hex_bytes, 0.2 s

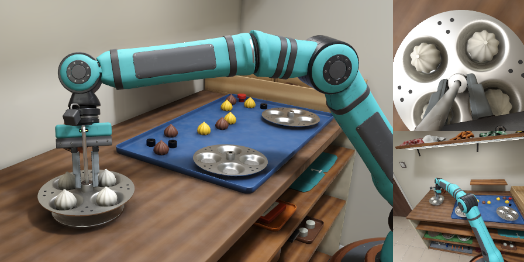R -215 429 817, 8 93 -35, -98 0 -22, 23. Camera 492, 1 35 94, 100 -3 0

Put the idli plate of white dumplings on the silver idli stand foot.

8088048097FA7EA7FE8A8
